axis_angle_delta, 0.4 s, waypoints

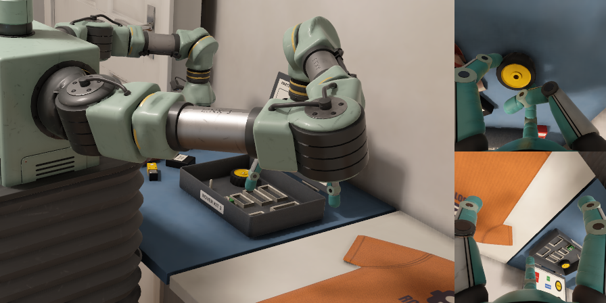R 360 -351 981, 0 0 -100, 0 100 0, 142, tips 0 -82 147, 71 41 147, -71 41 147. L 656 275 804, 0 0 -100, 85 53 0, 53, tips 0 -28 102, 48 -25 147, -19 -9 148. Base. Camera -532 -1134 1494, 63 68 -37, 75 -66 6

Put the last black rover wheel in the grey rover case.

right rotation: -0.80 -0.58 -0.15 0.1; index: 0.0 0.0 0.0
left position: -0.1 -0.2 6.0; gripper: 3.8; thumb: 0.0 0.0 -0.1; index: -1.3 0.5 -0.1; middle: 1.4 -0.1 -0.5
